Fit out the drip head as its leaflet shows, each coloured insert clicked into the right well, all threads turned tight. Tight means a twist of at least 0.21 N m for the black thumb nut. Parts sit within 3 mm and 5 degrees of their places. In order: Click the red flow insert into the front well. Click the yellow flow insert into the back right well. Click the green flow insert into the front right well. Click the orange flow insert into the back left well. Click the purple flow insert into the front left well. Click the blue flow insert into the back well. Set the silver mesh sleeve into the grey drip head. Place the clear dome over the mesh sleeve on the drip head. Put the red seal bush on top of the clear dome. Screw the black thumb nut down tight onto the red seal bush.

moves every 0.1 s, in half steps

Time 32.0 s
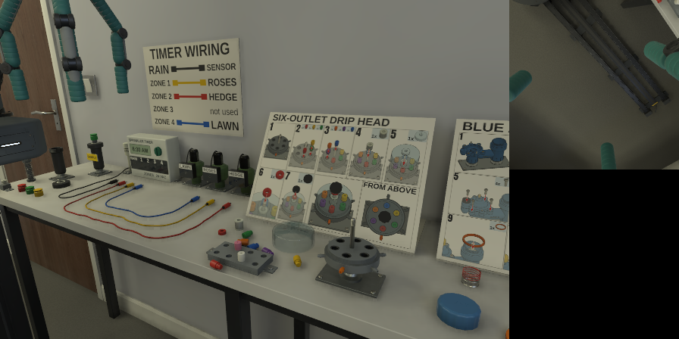C516 R440505366501600500554500584128e389425394

hold
B503500500
B511500500
B522500500
B534500500
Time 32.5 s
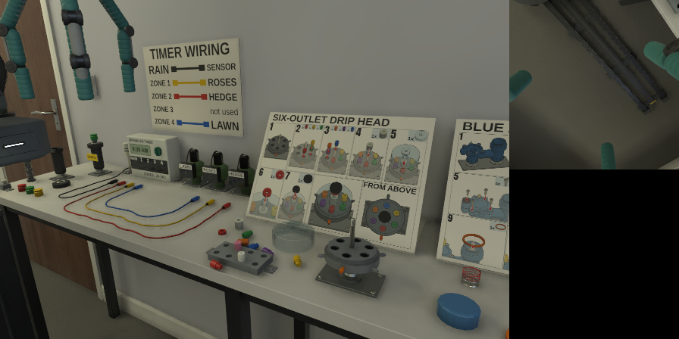C516 R445505363501600500554500584128e393425392

B544500500
B552500500
B557500500
B562500500
B565500500
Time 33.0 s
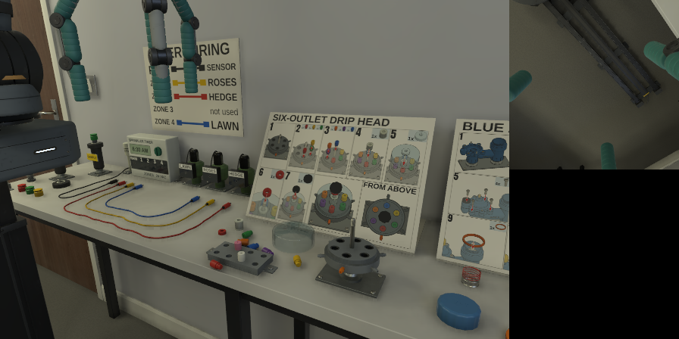C516 R471505346501600500554500584128e417425376

B565500500
B564500500
B561499500
B556499500
B549501500
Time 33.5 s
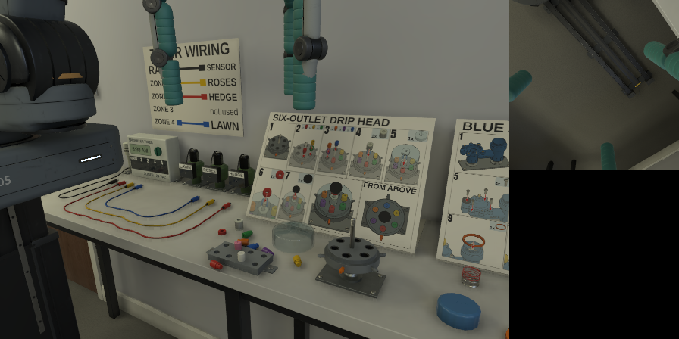C516 R498506329500600500554500584128e446425357

B541501500
B532499500
B521499500
B510500500
hold
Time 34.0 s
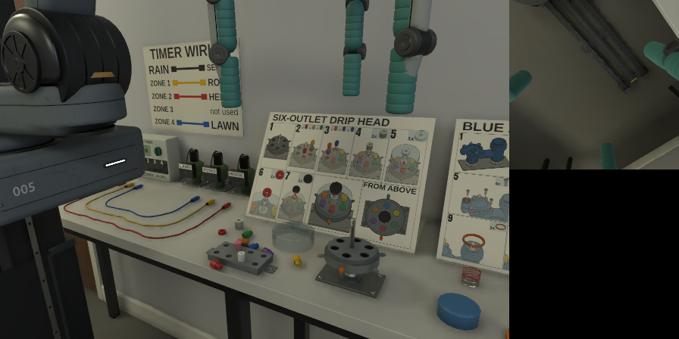C516 R511506321500600500554500584128e459425349

hold
hold
hold
hold
hold
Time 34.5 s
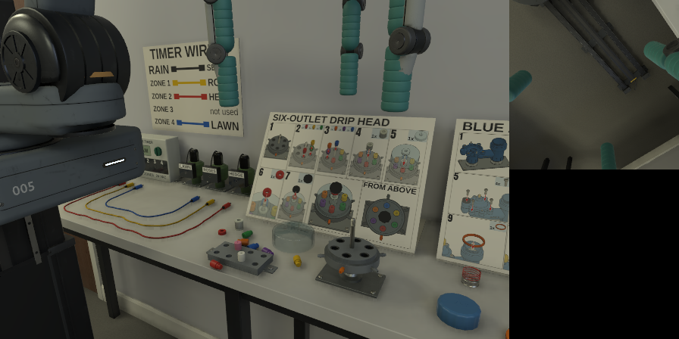C516 R510505321501600500554500584128e459425349

hold
hold
hold
hold
Re494500487
Re489500476
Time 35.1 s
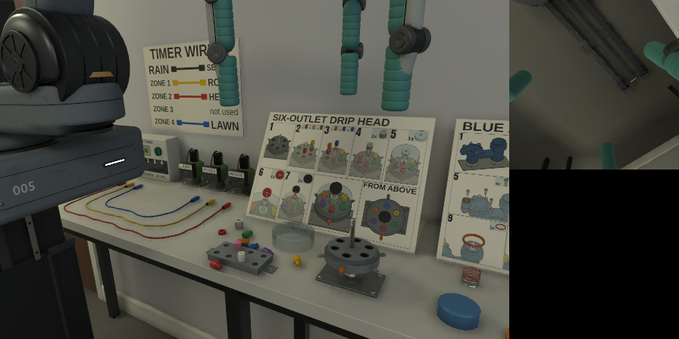C516 R510505322500600500554500584128e458425348

Re487500474
Re487500474
Re489502474
Re489502474
Re489502474
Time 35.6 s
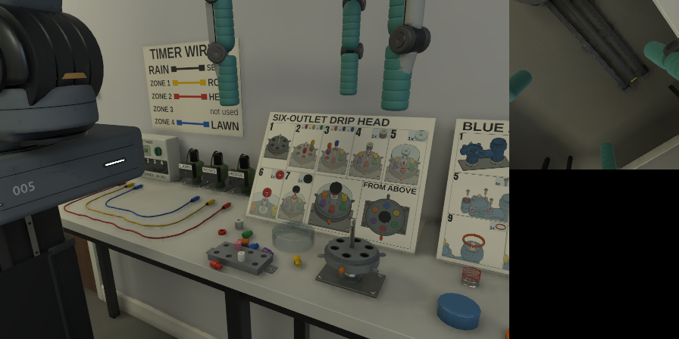C516 R510505321500600500554500584128e455425342

Re491504475
Re491504477
Re493504477
Re493506477
Re493508479
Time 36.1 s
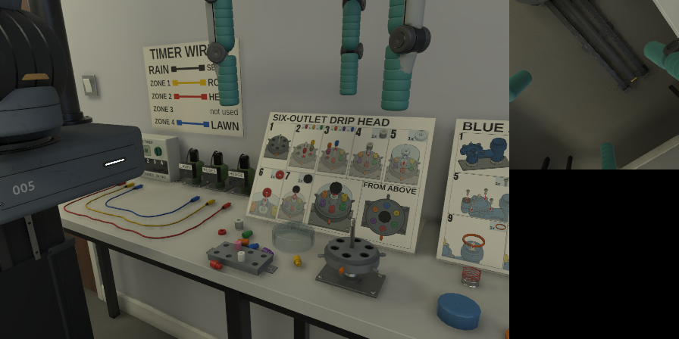C516 R510505321500600500554500584128e454426335

Re494508481
Re494508483
R500502502500500500460e494510485
R495510509500504500460e493506493
R491518523500510500460
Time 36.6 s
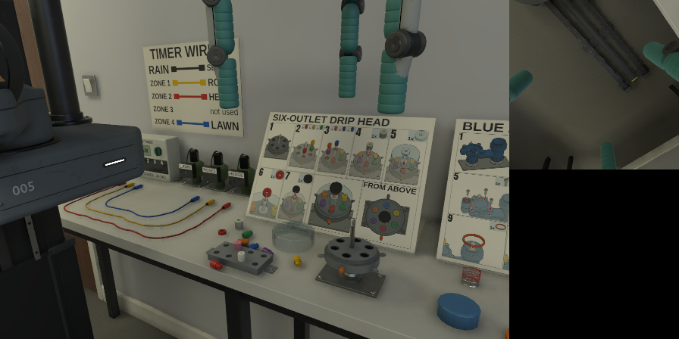C516 R510506322500600500555500584124e452428332

R484532542500516498460
R478546560500522498460
R471556569502528500460
R468558574502530500460
R468560576500530500460
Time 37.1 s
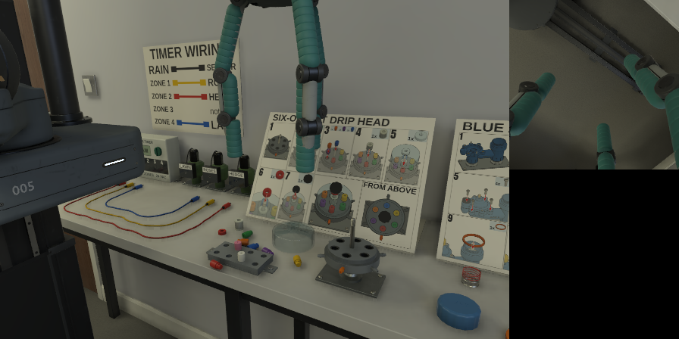C516 R504519338500600500572500570082e448427336

R470560577500530500460
R470560577502530500466
R468560574502532500500
R468562576502532500500
R470560577502530500500
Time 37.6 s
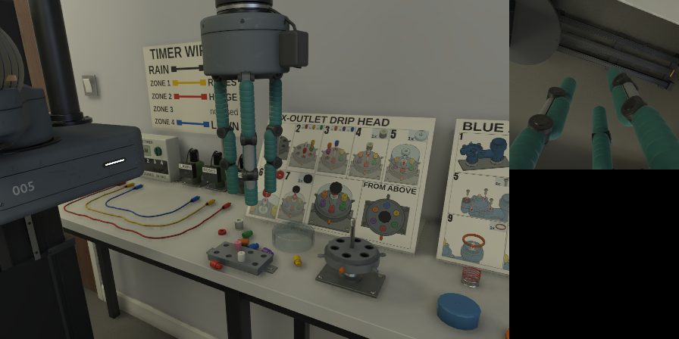C516 R495536359500600499589500546038e451428345

R470560575502530500500
R470560575500530498500
R468560576500532498500
R470560577502532500500e517534555
R470560575502532500500
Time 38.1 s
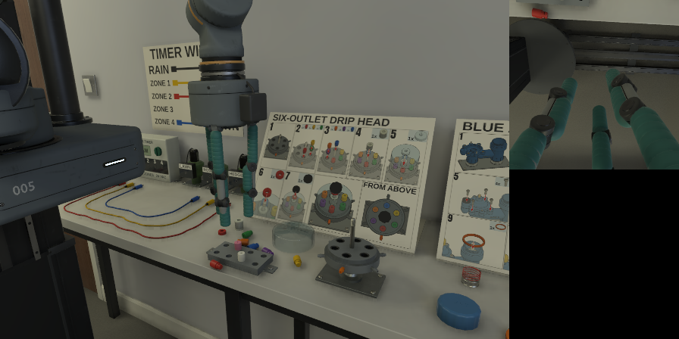C516 R487553380500600499598500519039e457433359

R468560574502530500500
R470560577502530500500
R472560575502530500500
R475556567502528498500
R476552559502526498500
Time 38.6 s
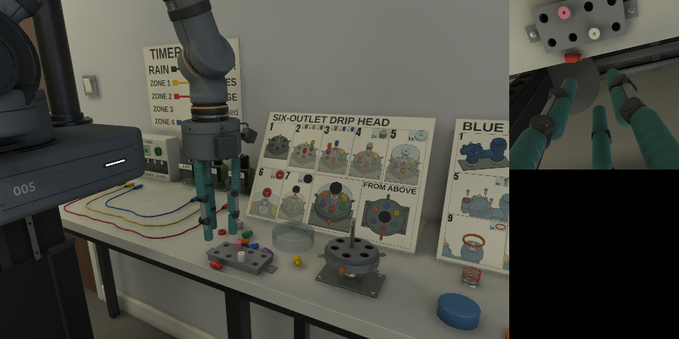C516 R479570400500600499600500492039e461445378

R482544544502520500500
R490534527502512500500
R496520514
hold
hold
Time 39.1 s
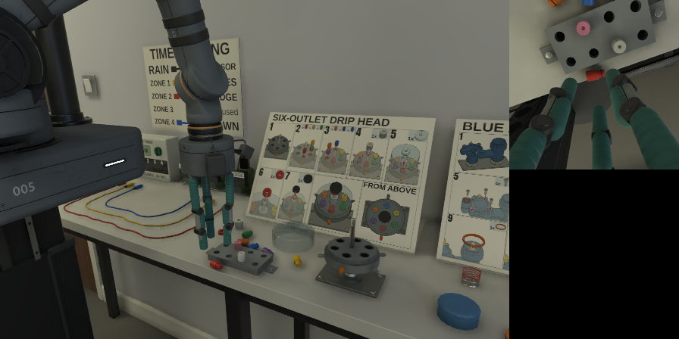C516 R476578407500600500598500482039e461451386

hold
R497516494
R494530487500502500500
R492534487
R493530489502502500500
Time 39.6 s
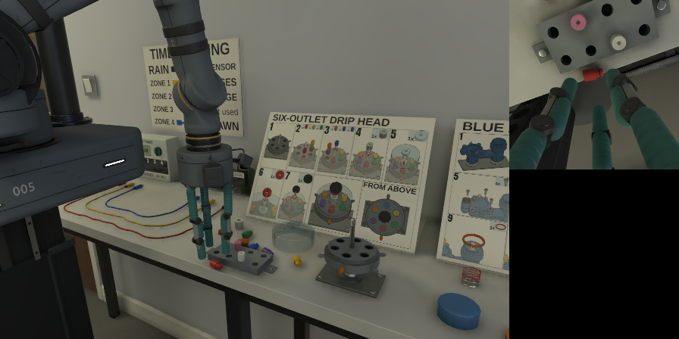C516 R475583405500600500598500481039e462455387

R497520492
hold
hold
hold
R498512502498500500500
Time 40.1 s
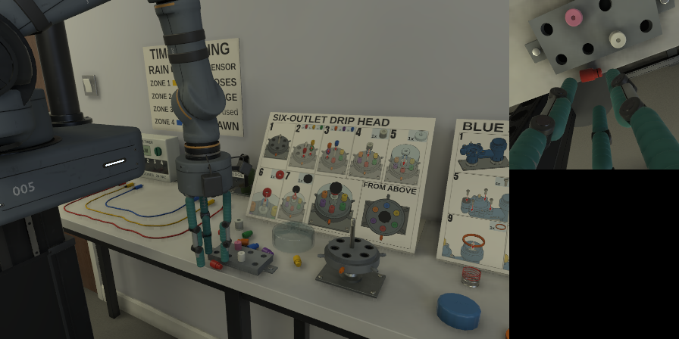C516 R474585404500600501598500480039e463456387

R498524502
R500528502
R500524500
R500516500
hold
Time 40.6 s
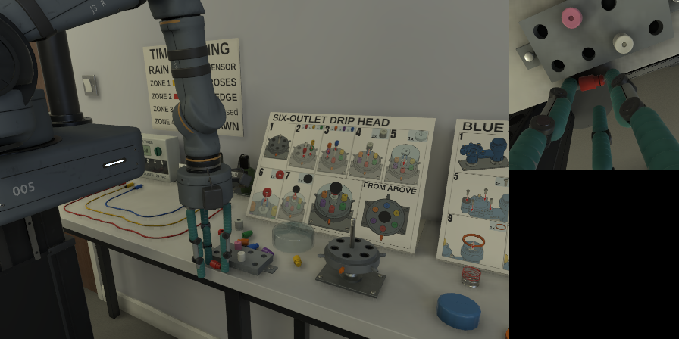C516 R474591404500600500598500480039e464462390

hold
R500498500500500500491
hold
hold
hold
hold
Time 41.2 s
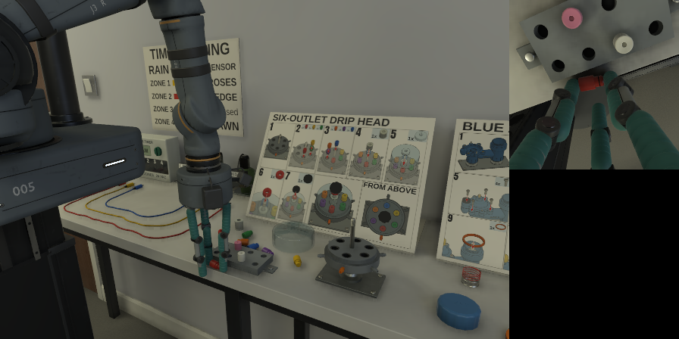C516 R474591404500600500598500480031e464461390

hold
R502480500
R506460499
R525452493
R547454484
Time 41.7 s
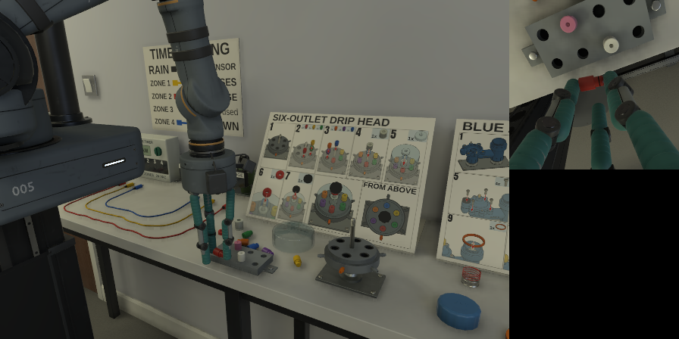C516 R478583403500600500598500480031e464456387

R576470476
R597488469
R603500465
R602506465
R591514470
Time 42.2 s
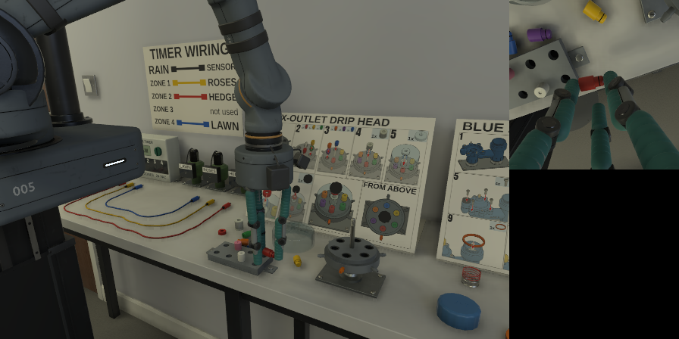C516 R504581394499600500598501480031e478456377

R576524474
R553534481
R534540488
R517538496
R506530499500500498510
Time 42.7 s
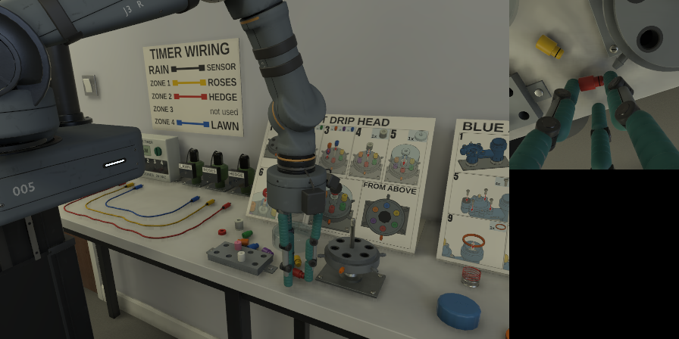C516 R514589391499600500598501480031e488466375

R502516500
hold
hold
hold
hold
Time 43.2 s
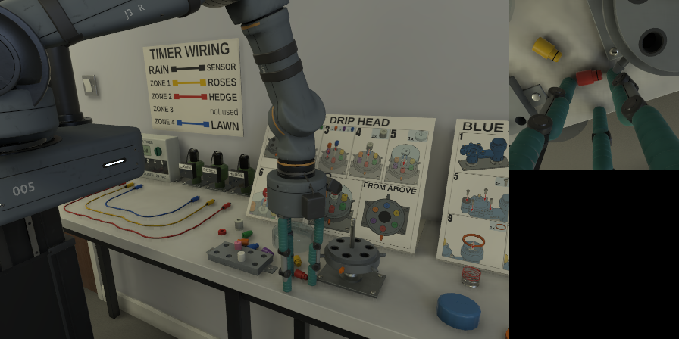C516 R515591391500600500598500480042e489467376

hold
hold
R500480500500498500500
R500460502500494500491
R500452502500474500500
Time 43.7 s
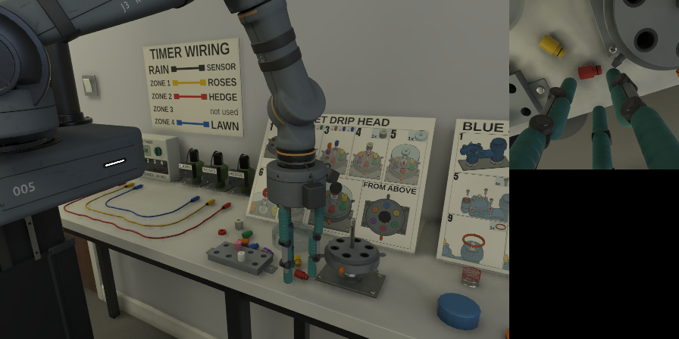C516 R515587391500600500598500482040e488464375

R498456502500448500500
R499474504500422502500
R499492504500404502500
R501500504500396500500
R499500504500394500500
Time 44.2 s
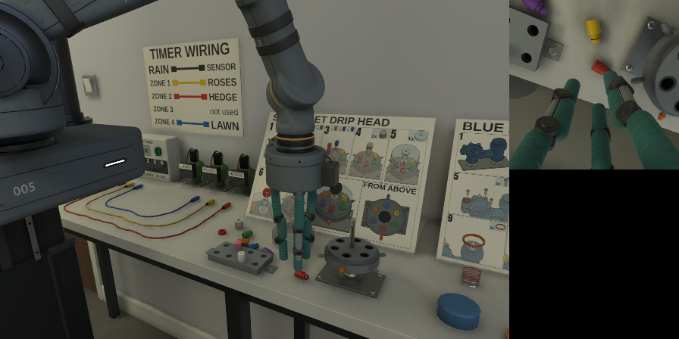C516 R515581392500600500585500553032e486459375

R500500502500392500500
R499500504500394500500
R499500504500394502500
R499500504500394502500
R499500504502394500500
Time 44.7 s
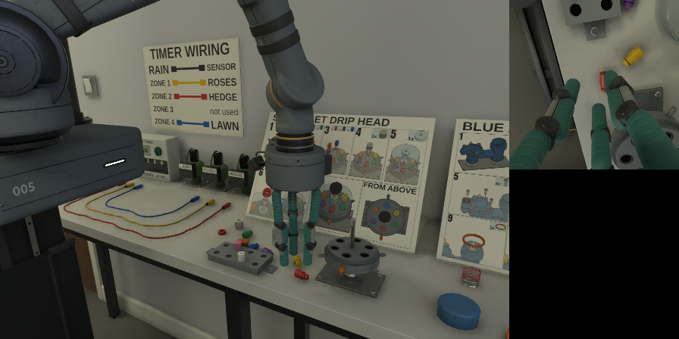C516 R514581393500600500490500599032e487458376

R499500504502394500500
R500500502500394500500
R499500504500394500500
R499500504500392502500
R499500504500392502500
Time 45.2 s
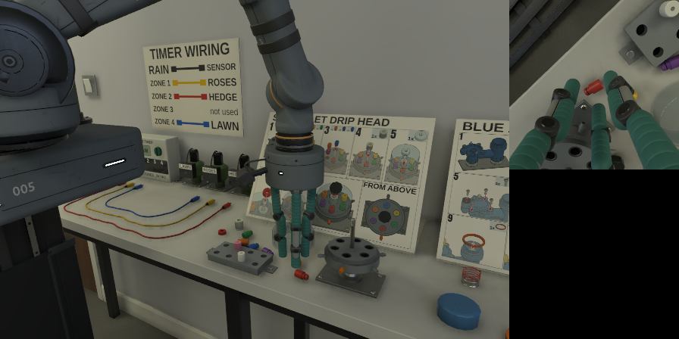C516 R514581394500600500415500553032e488457377

R499502504500394500500
R497500504500394500500
R497500504500394500500e496504501
R500500502500394500500
R500500502500394500500
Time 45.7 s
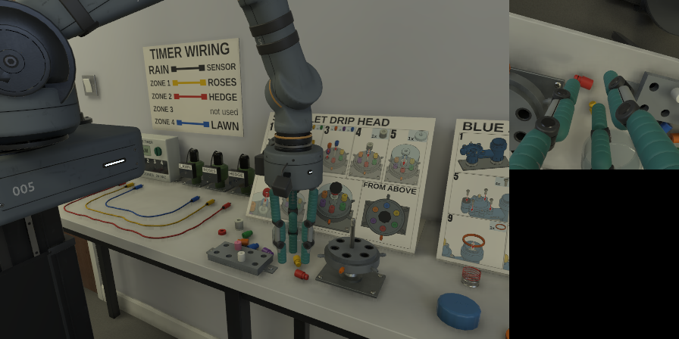C516 R514581395500600500414500449032e488457378

R499500504500394500500
R499504504500402502500
R500506502500412502500
R500510502500434500500
R500512502500460500500
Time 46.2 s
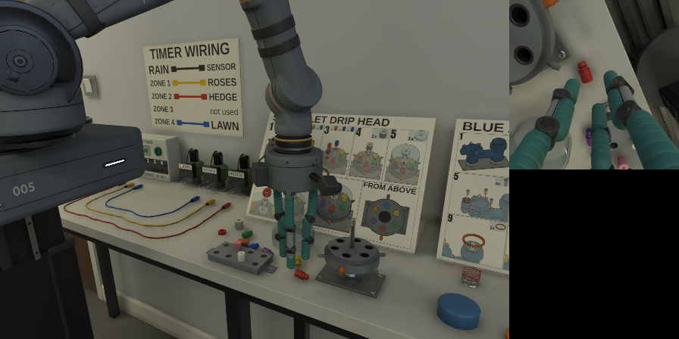C516 R514583395500600499475499403032e489458380

R500508502500480500500
hold
hold
hold
R502510502
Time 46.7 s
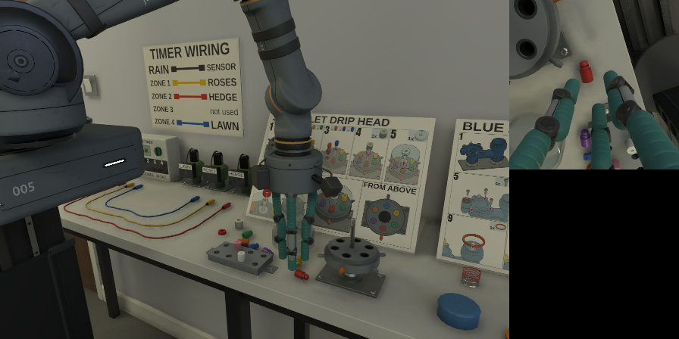C516 R514583396500600499480499402032e490459380

R503522506502502498500
R505528509502504498500
R505528507
R502526502
R500520500
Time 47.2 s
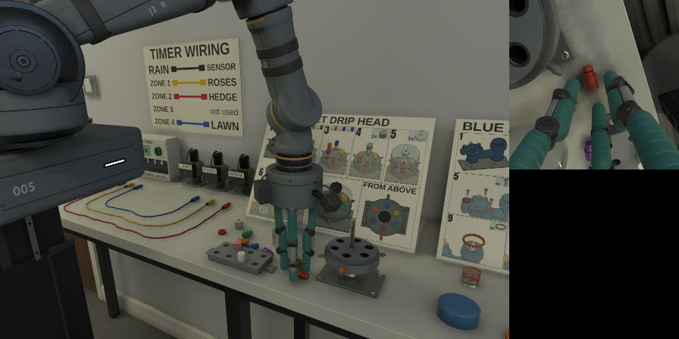C516 R515591397500600500479500402032e492464382

R500510500
R500504500
hold
R500500500500500500485
hold
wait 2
